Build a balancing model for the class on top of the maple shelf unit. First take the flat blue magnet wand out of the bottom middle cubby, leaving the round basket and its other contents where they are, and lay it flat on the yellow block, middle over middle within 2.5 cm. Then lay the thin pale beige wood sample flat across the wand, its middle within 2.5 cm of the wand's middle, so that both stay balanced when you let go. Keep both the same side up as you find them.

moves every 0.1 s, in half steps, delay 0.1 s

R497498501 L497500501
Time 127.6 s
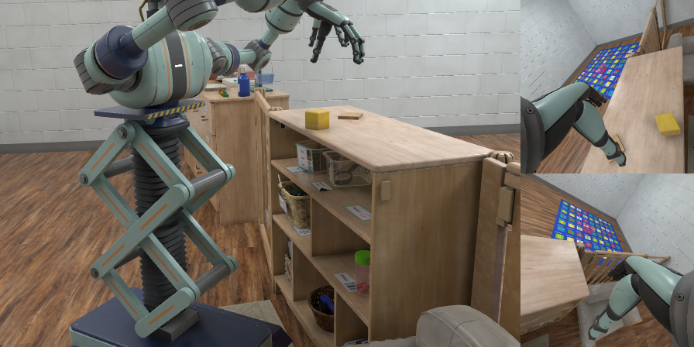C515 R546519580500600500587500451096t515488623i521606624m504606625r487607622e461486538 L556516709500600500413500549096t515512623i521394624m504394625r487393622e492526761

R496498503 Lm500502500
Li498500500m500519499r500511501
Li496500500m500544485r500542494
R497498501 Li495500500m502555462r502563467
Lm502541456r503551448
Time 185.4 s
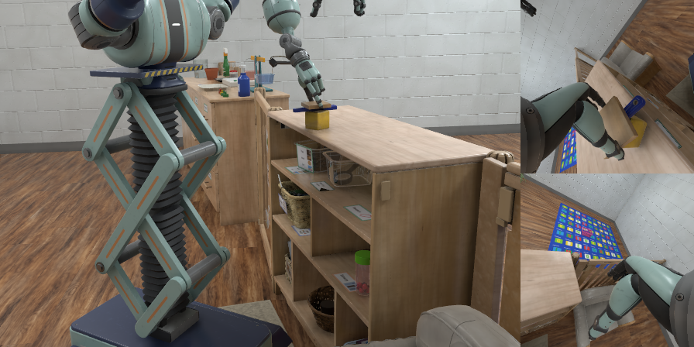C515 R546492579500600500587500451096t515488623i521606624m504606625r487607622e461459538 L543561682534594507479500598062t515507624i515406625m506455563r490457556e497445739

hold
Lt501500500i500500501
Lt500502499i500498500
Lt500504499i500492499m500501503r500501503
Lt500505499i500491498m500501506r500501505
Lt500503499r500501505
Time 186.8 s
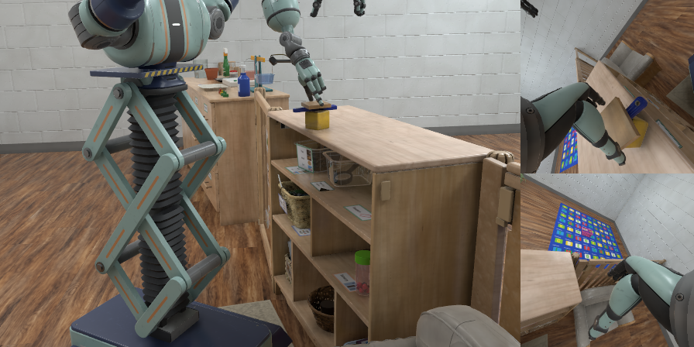C515 R546492579500600500587500451096t515488623i521606624m504606625r487607622e461459538 L543559682534594507479500598069t515511623i515398625m506456574r490460566e495444740

L493460521t500499500i500498499
L491462534t500501500i500495499
L490466542
L489466551i500496499e444540548
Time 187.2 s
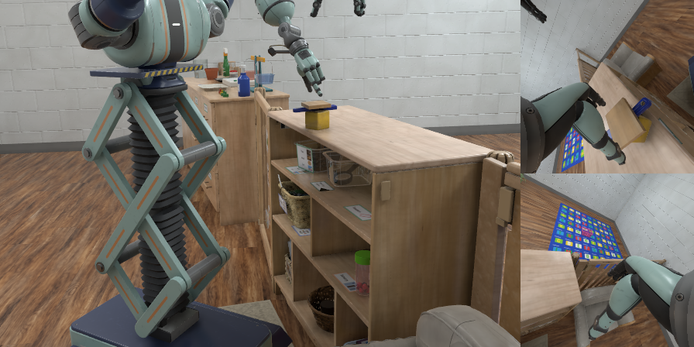C515 R546492579500600500587500451096t515488623i521606624m504606625r487607622e461459538 L542551685534594507480500598068t515511623i515399625m506456574r490460566e482446749

L488464557t500501500i500498500
L486464558
L485466555
L487472552i500499500
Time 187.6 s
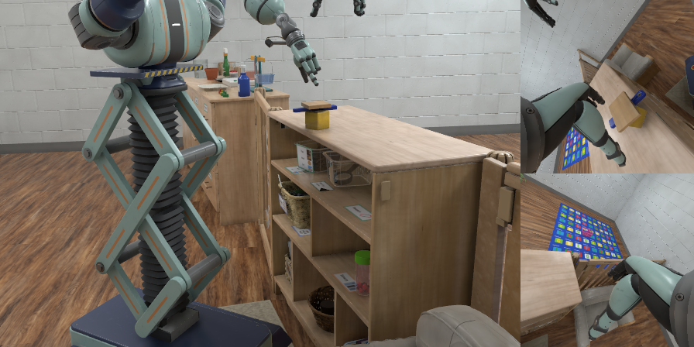C515 R546492579500600500587500451096t515488623i521606624m504606625r487607622e461459538 L540544696534594506480501598072t515512623i515395624m506456574r490460566e463456760

L491480538
L494488524
L496494512500500500500
hold
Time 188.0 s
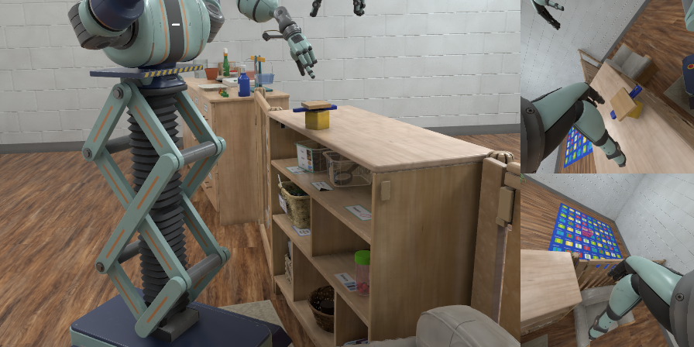C515 R546492579500600500587500451096t515488623i521606624m504606625r487607622e461459538 L538540703534594506480501598072t515512623i515394624m506456574r490460566e453460762

hold
hold
hold
R497498501
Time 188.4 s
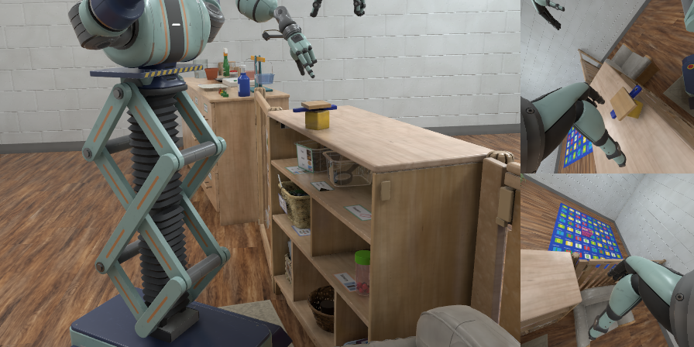C515 R546492579500600500587500451096t515488623i521606624m504606625r487607622e461459538 L538540704534594506480501598072t515512623i515394624m506456574r490460566e452460762

hold
hold
hold
hold
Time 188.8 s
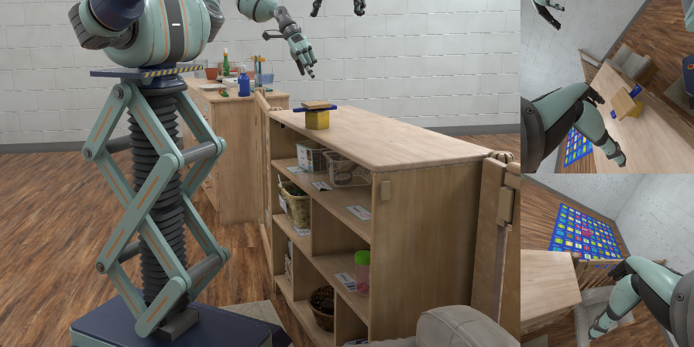C515 R546492579500600500587500451096t515488623i521606624m504606625r487607622e461459538 L538540703534594506480501598072t515512623i515394624m506456574r490460566e452460762

done
